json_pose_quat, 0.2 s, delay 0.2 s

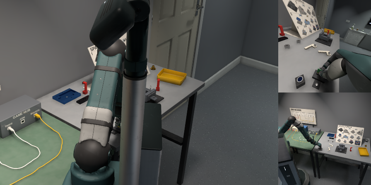R 23 -550 47, 35 -25 -90, -61 -79 -2, 0, tips 15 40 124, 16 54 125, 6 44 70. Base. Camera -78 874 1017, 1 -87 -49, -100 -4 6
{"arm": {"position": [0.023, -0.550, 0.047], "rotation": [0.061, 0.922, -0.318, 0.213], "gripper": 0.000, "thumb": [0.015, 0.040, 0.124], "index": [0.016, 0.054, 0.125], "middle": [0.006, 0.044, 0.070]}, "base": [0.000, 0.000, 0.000]}

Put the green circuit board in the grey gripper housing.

{"arm": {"position": [0.023, -0.550, 0.058], "rotation": [0.061, 0.922, -0.319, 0.212], "thumb": [0.016, 0.048, 0.121], "index": [0.017, 0.047, 0.123], "middle": [0.006, 0.044, 0.066]}}
